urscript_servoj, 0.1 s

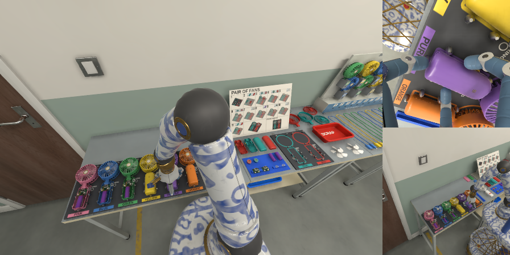R joints -28 22 4 134 -6 24 37, 337 167 28, 0 -1 -100, 100 0 0, 56, tips 0 -36 138, 32 18 138, -32 18 138. Torso joints 504. Base. Camera 19 135 730, 68 -14 -72, -20 -98 0
servoj([-0.4866, 0.3918, 0.0715, 2.3411, -0.0978, 0.4134, 0.6416])
rq_move(154)
set_thumb([0.000, -0.036, 0.138])
set_index([0.032, 0.018, 0.138])
set_middle([-0.032, 0.018, 0.138])
set_torso([0.504])
set_base([0.000, 0.000, 0.0000])

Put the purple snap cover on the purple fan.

servoj([-0.4821, 0.3636, 0.0759, 2.3393, -0.0929, 0.4414, 0.6364])
rq_move(152)
set_index([0.030, 0.018, 0.137])
set_middle([-0.031, 0.017, 0.136])
set_base([0.000, 0.000, -0.0001])
